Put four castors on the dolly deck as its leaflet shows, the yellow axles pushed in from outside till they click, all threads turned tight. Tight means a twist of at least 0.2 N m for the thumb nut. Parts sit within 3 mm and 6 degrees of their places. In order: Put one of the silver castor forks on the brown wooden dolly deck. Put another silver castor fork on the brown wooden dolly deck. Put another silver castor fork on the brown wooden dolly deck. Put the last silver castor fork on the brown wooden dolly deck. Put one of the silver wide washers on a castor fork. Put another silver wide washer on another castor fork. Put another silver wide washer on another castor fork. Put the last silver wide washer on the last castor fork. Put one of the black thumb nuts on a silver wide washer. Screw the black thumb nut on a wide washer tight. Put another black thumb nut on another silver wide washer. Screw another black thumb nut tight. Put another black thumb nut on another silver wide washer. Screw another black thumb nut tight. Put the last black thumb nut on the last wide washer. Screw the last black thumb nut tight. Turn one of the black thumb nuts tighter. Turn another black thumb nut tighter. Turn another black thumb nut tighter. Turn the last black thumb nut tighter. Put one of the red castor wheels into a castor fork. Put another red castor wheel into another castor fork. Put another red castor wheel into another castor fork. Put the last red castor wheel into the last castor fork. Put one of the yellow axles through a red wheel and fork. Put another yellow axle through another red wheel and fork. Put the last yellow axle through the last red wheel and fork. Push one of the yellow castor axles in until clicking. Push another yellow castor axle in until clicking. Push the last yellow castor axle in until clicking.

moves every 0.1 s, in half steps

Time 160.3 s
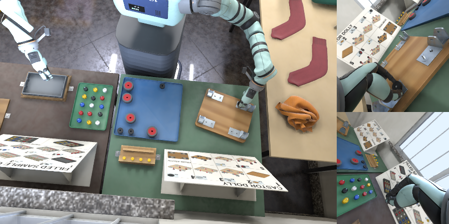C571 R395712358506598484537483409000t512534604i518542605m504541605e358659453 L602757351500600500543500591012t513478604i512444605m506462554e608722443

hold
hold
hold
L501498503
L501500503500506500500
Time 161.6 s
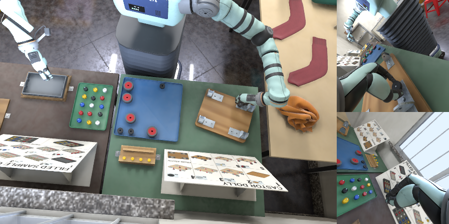C571 R395713358506598484537483409000t512534604i518542605m504541605e358659453 L603758351499600499594501465012t514478604i512445605m506462554e616710414

L500498500501608498500t500498500i501502500
L500498500501594498500t501501500i500499500e500452435
L499498502501516498500i500499500
L500498504501432498500t500502500i500499500
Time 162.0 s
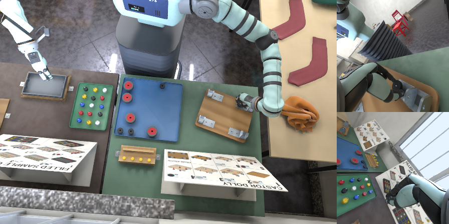C571 R395713358506598484537483409000t512534604i518542605m504541605e358658453 L603758351500600500577500436014t514479605i513443605m506462554e616702403

L500498504500398500500t500502500i500499500e509522564
L501496503500392500500
L501496503500390500500
L499498502500390500500t499501500i500499500m500501503e497528591
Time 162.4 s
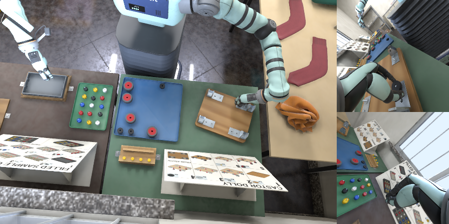C571 R395712358506598484537483409000t512534604i518542605m504541605e358659454 L603758351501600501599499512016t514481605i513442605m506462554e619706419

L499498502500390500500i500499500m500501504
L499498502498390499500t498497500i500503500m499501508
L501496503498390499500e482520583
L501494503497406501500t500493499i501507499m500500502
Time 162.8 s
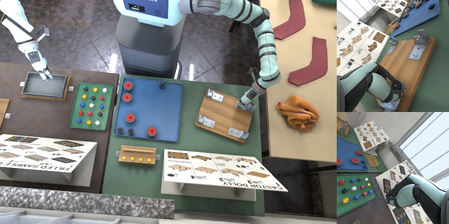C571 R395713358506598484537483409000t512534604i518542605m504541605e358659453 L603758351500600502559498581013t513479604i513442606m505464562e616710438

L500496500496484500500i501507498m500500497
L500498500497564501500t501493498i501508498m500500497
L500498500499600502500m500500497
L500496500500608500500m500500497e512486414
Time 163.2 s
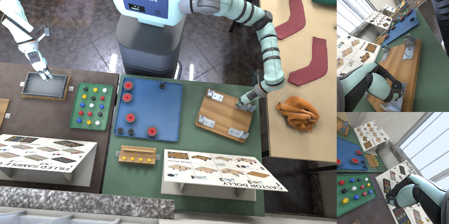C571 R395712358506598484537483409000t512534604i518542605m504541605e358659453 L603758351500600500589500546011t514477604i513444605m505464558e618708433

L499496502500608500500t499494499
L499496502500610500500m500500498
L499496502500610500500
L499496502500608500500t499495499i501505499
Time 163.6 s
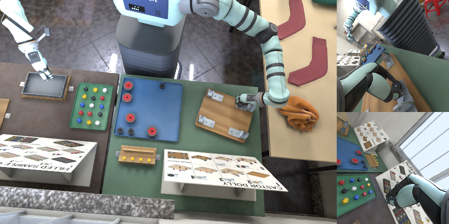C571 R395712358506598484537483409000t512534604i518542605m504541605e358659453 L603758351499600499594500465011t514478604i513444605m505464556e618704413

L499496502501608498500t500498500i500501500
L499496502501594498500t500500499i500499500m500500501
L499496502501516498500t500501500i500498500
L499496502501434498500t499502500i500498500
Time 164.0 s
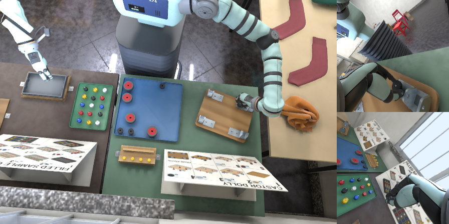C571 R395713358506598484537483409000t512534604i518542605m504541605e358659453 L603758351500600500577500436014t514479604i513442605m505464556e617701403

L500496504500400500500
L500496504500392500500t500501500
L501498503500390500500
L500498500500390500500t500501500i500499500m500500503e501522591
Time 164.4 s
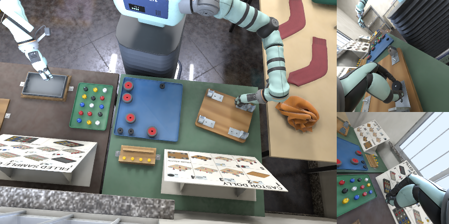C571 R395712358506598484537483409000t512534604i518542605m504541605e358659454 L603758351501600501599499512015t514480604i513441605m505464557e620703419

L499498502500390500500m500500504
L499498502498390499500t499497500i500503500m500499505
L501496503498390499500
L499494502497406501500t500493499i501507499m500499500e490502563
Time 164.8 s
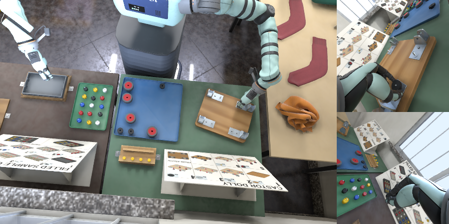C571 R395712358506598484537483409000t512534604i518542605m504541605e358659453 L603758351501600502559498581013t513478604i513442606m505463561e619704438

L497496501497484501500t499500500i500501500m500500501
L499498502497566501500t500497499i500505499
L500498500499600502500t501494499i500507499m500500498
L500496500499608502500i501507498m500500497
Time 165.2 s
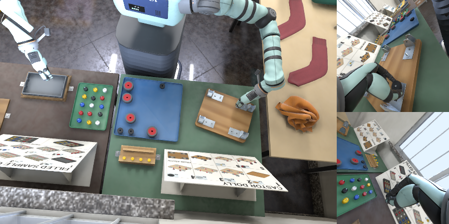C571 R395713358506598484537483409000t512534604i518542605m504541605e358659453 L603758351500600501589500546012t513477604i512443605m505463560e620704433

L499496502500610500500i501507499
L499496502500610500500t499494499m500500497
L499496502500608500500
L499496502500608500500t500495499i501504499
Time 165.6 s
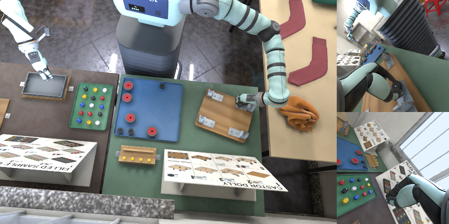C571 R395712358506598484537483409000t512534604i518542605m504541605e358659453 L603758351499600499594501465012t514478605i513444606m505463557e619701413

L499496502501608498500t500498500i500501500m500500501
L500496500501594498500t500500499i500499500e482498437
L499496502501518498500t500501500i500498500m500500502
L499496504501434498500t499502500i500498500
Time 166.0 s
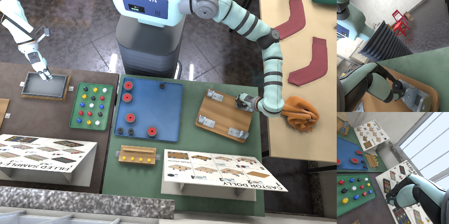C571 R395713358506598484537483409000t512534604i518542605m504541605e358659453 L602758351500600500577500436015t514480604i513442606m505463559e617700403

L500496504501398498500t500503500i500498500
L501498503500392500500t500502500e511518577
L501498503500392500500
L499498502500390500500t499500500i500499500m500500501
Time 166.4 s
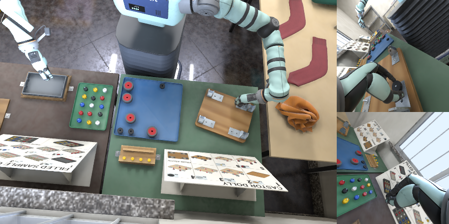C571 R395712358506598484537483409000t512534604i518542605m504541605e358659454 L603758351500600501599500512017t514482605i513440606m505463559e620702419

L499498502500390500500m500500502
L501498503498390499500t499497500i500505500m500500503
L501498503498390499500i500505499e491504583
L499496502497406501500t500493499i501509498m500500499
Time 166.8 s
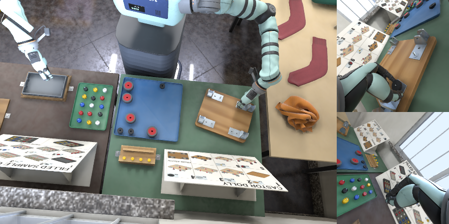C571 R395712358506598484537483409000t512534604i518542605m504541605e358659453 L603758351500600501558499581014t513479605i513442606m506463562e620703438

L497496501497484501500t500493499i501508498m500500497
L499496502497562501500i501508498
L500498500499596502500m500500497
L499498502500604500500m500500497
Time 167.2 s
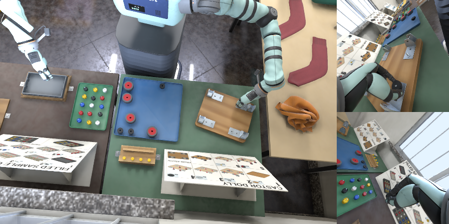C571 R395712358506598484537483409000t512534604i518542605m504541605e358659453 L603758351500600500588500548012t513478604i513444605m506463558e620702433

L499496502500606500500t500494499
L499496502500606500500m500500497
L499496502500606500500
L499496502501606498500t500495499i501505499
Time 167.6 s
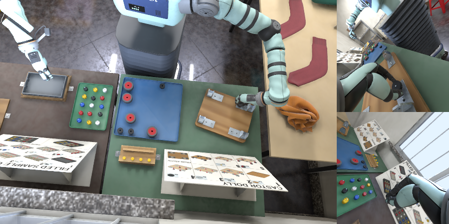C571 R395712358506598484537483409000t512534604i518542605m504541605e358659453 L603758351499600499595501470012t514478605i513444605m506463555e620700414

L499496502501604498500t500498500i500502500m500500501
L499496502501596498500t499500500i500499500
L501496503501560498500t499501500i500499500
L501496503501522498500t499502500i500498500m500500501
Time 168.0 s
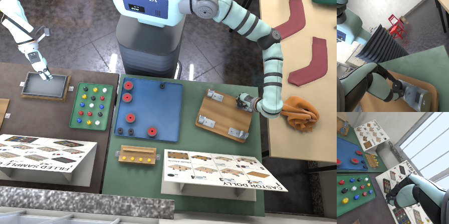C571 R395713358506598484537483409000t512534604i518542605m504541605e358659453 L603758351499600500564500424014t514479605i513442605m506463556e617699401

Lt499503500i500498500
Lt500502500
Lm500500502
Lt499501500m500500504
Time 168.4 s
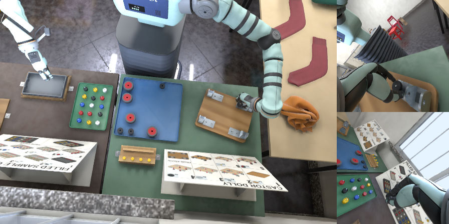C571 R395712358506598484537483409000t512534604i518542605m504541605e358659454 L603758351500600500564500423017t513481605i513440605m506463557e617698401

L495484502t499504500i500496500m500500505
L490462505t499505500i500495500e507480503
L475450509500498500500e510474508
L447452516500494500500
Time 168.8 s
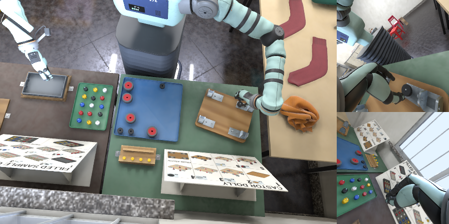C571 R395712358506598484537483409000t512534604i518542605m504541605e358659454 L598750352500600500565499424024t512486605i512436605m506463562e618694402

L423464521502492501500
L409480524502492501500m500500501
L402492524501492503500
L400498525499492502500
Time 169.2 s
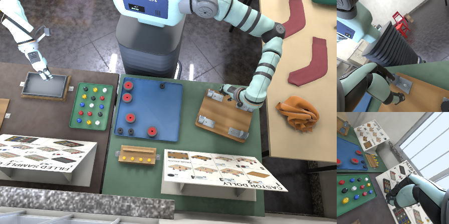C571 R395713358506598484537483409000t512534604i518542605m504541605e358659453 L578747357501600500569499428025t512486605i512435605m506463562e619693404

L400498525499492502500e490534494
L400496525501490503500e485538488
L400496525501490503500e483536483
L400498525499492502500e479538477
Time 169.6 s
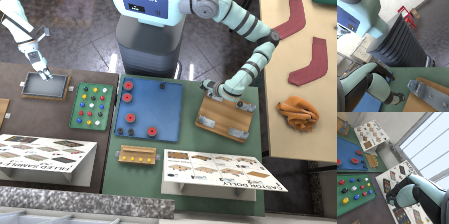C571 R395712358506598484537483409000t512534604i518542605m504541605e358659453 L556747362501600500574499432025t512486605i512435605m506463562e616700401

L400498525499492502500e474542473
L400498525501492503500
L400498525500490504500
L400496525499490504500
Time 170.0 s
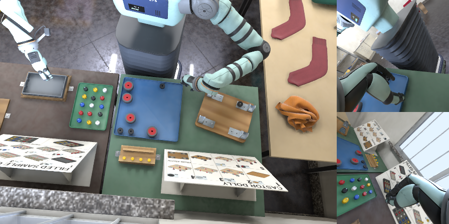C571 R395713358506598484537483409000t512534604i518542605m504541605e358659453 L534747368501600500578500437025t512486605i512435605m506463562e610709394

L400498525499492502500e448550458
L402504526499492502500e440554461
L411512523499492502500e441550470
L428524519499494502500e446548483
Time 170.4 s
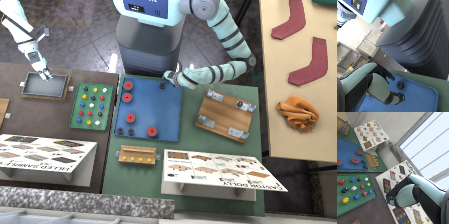C571 R394713358506598484537483409000t512534604i518542605m504541605e358658454 L514749373501600500581499442025t512486605i512435605m506463562e597719385

L447530514499496502500
L466528510
L481520505499498502500
L492508503
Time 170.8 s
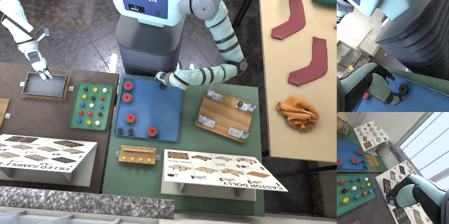C571 R395713358506598484537483409000t512534604i518542605m504541605e358658454 L507755374501600500582500443025t512486605i512435605m506463562e590726385

hold
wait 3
L502498501
L504500501
hold
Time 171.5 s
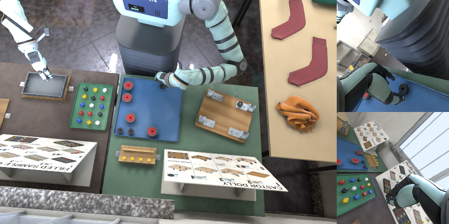C571 R395713358506598484537483409000t512534604i518542605m504541605e358659454 L507755374500600500582500443025t512486605i512435605m506463562e590726386

hold
hold
L502514501
L504530500
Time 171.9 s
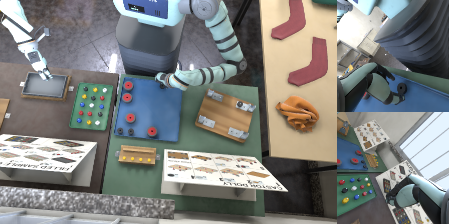C571 R394713358506598484537483409000t512534604i518542605m504541605e358658454 L508758374500600500582500443025t512486605i512435605m506463562e590727386

L504528501
L501518503
L501508503
hold
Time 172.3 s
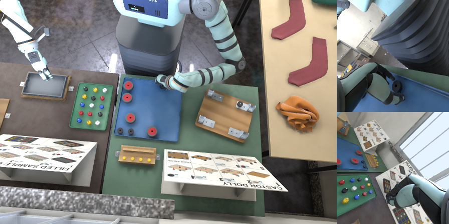C571 R395713358506598484537483409000t512534604i518542605m504541605e358659454 L508762374500600500582500443025t512486605i512435605m506463562e590729389

hold
L502498501t500496500i500503500
Lt500494500i500505500
Lt500494500i500505500
Lt500494500i500506500
Lt500495500i500506500
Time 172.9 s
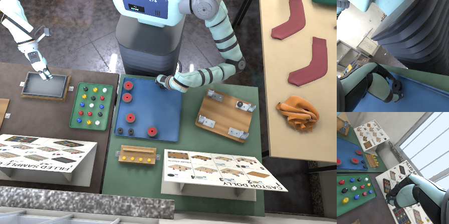C571 R395713358506598484537483409000t512534604i518542605m504541605e358659454 L508762374500600500582500443016t512480605i513441606m506463562e590729389

Lt500496499i500504499
Lt501492498i501508498m500500498
Lt501488497i502511497m500500497
hold
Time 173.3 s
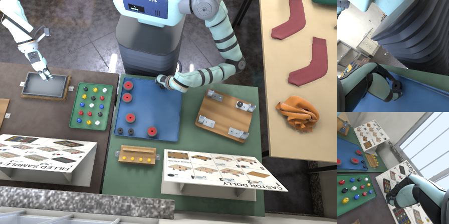C571 R395713358506598484537483409000t512534604i518542605m504541605e358659454 L508762374500600500582500443011t513477604i513444605m506463561e590729389

Lm500500497
Lm500500497
hold
Lm500500497
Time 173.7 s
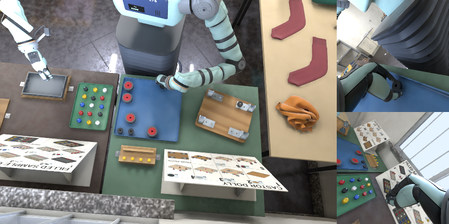C571 R395713358506598484537483409000t512534604i518542605m504541605e358659454 L508762374500600500582500443011t513477605i513444605m506463557e590729389

L502494501
L504476500
L511456500m500500498e511482487
L527444498500494500500
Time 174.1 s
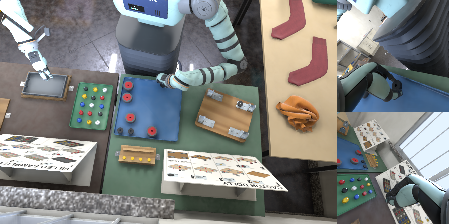C571 R395713358506598484537483409000t512534604i518542605m504541605e358658454 L509757374500600500582500443011t513477605i513444605m506463555e591727387

L548438493500486500500
L572446487502482501500m500499498
L589460486502480501500e572446547
L599478483500480500500e567452565
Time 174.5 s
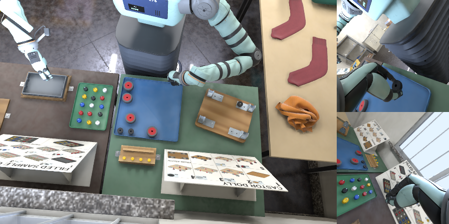C571 R395713358507598484537483409000t512534604i518542605m504541605e358658454 L523746371500600500589500454011t513477605i513444605m506462553e605715393

L602492482500478500500e560454573
L604496483501478498500e549460573
L604498483501480498500
L602500480501480498500
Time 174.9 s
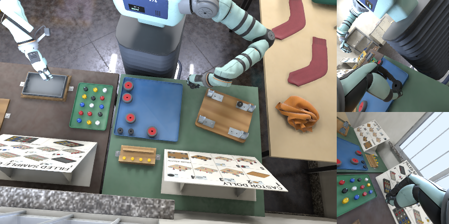C571 R395713358507598484537483409000t512534604i518542605m504541605e358659454 L546745366499600500595501469012t513477605i513444605m506462552e617706409

L602500480501480498500
L604502483501480498500e513486555
L599506483499480497500e508492546
L585518486499482497500e502500533
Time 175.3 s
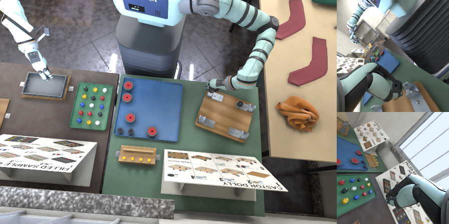C571 R395712358506598484537483409000t512534604i518542605m504541605e358659453 L568746362499600500599501484012t513477605i513444605m506462552e620702421

L569528488501484498500
L548530493501490498500
L529528496
L513516499
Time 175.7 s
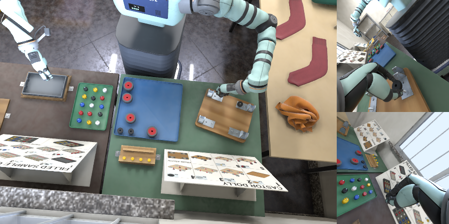C571 R395713358506598484537483409000t512534604i518542605m504541605e358659453 L579752360499600500600501492012t513477605i513444605m506462552e620704425

hold
L501498503
hold
hold
L500498500
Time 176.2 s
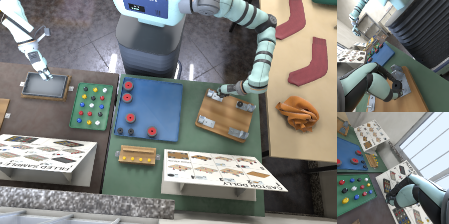C571 R395712358506598484537483409000t512534604i518542605m504541605e358659453 L579753360500600500600500492012t513477605i513444605m506462552e619705425

hold
L502502501
L501506503
L499508502
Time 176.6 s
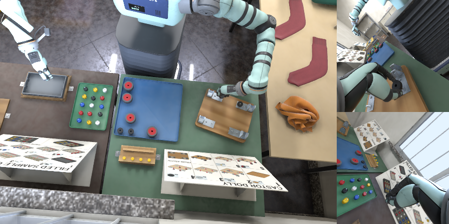C571 R395712358506598484537483409000t512534604i518542605m504541605e358659453 L580754359500600500600500492012t513477605i513444605m506462552e619705425

L499508502
L499508502
L499508502
L501508503
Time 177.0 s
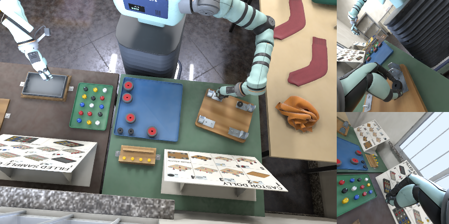C571 R395712358506598484537483409000t512534604i518542605m504541605e358659453 L579757359500600500600500492012t513477605i513444605m506462552e619707425

L501504503
hold
Lt502490497
L500500500
hold
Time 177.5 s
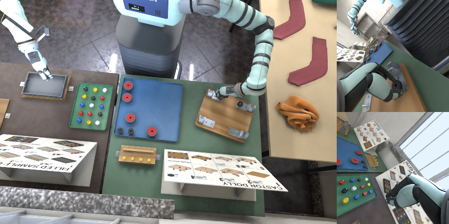C571 R395713358506598484537483409000t512534604i518542605m504541605e358659453 L579757359500600500600500492011t513477604i513444605m506462552e618707424

hold
L501498503t501491498i500509498
L501496503500502500500t501492498i500508498
L501496503500536500500
L501498503500578500500t501493498i501507498
L499498502500600500500e495482414
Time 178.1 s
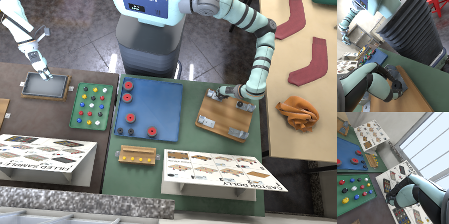C571 R395712358506598484537483409000t512534604i518542605m504541605e358659453 L580757360500600500593500463012t514477604i512444605m506462552e619705417

L499498502500604500500t500494499i501506499m500500501
L501496503500604500500t500497500i500502500m500500501
L501496503500598500500t499500500i500499500m500500499
L501498503500530500500t500501500i500499500m500500499e493500480
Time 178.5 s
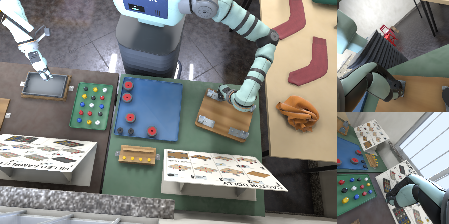C571 R395713358506598484537483409000t512534604i518542605m504541605e358659453 L580757359500600500538500408013t514478605i512443605m506462553e616701401

L501498503500444500500t499502500i500498500
L500498504500402500500t500502500i500498500e513518565
L501496503500392500500t500502500
L500496500500390500500
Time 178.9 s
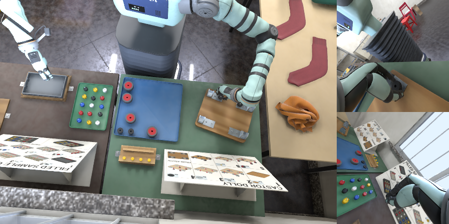C571 R395712358506598484537483409000t512534604i518542605m504541605e358658454 L580757360500600500584500445016t514480605i512440605m506462552e618704413

L500498500500390500500m500501504e500528592
L499498502500390500500t499501500m500502506
L501498503498390499500t499498500i500502500m499501510e485528597
L501496503498392499500
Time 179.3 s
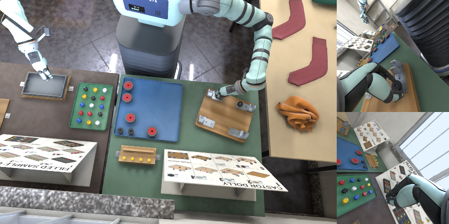C571 R395712358507598484537483409000t512534604i518542605m504541605e358659453 L580757360500600501597499526016t513481605i512440605m506464558e618709433

L501496503498398499500t500494499i501506499m500499503e475524580
L500496500497466501500t500493499i501508499m500500498
L500498500499552502500t500494499
L500498500500596500500t500494499m500500497e521478420
